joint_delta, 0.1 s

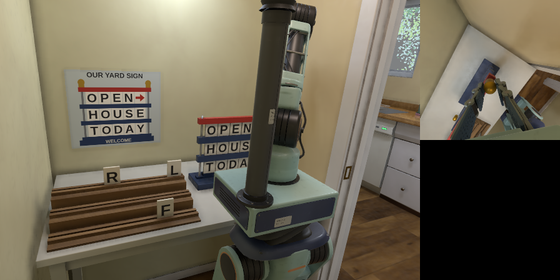R joints 45 27 19 78 -9 76 -163, 488 -281 363, 0 0 -100, -67 -74 0, 30. Torso joints 435. Base. Camera -571 482 572, 87 -39 -30, -39 -92 6

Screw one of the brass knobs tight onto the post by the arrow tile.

R501501500508500490501470 B500500500
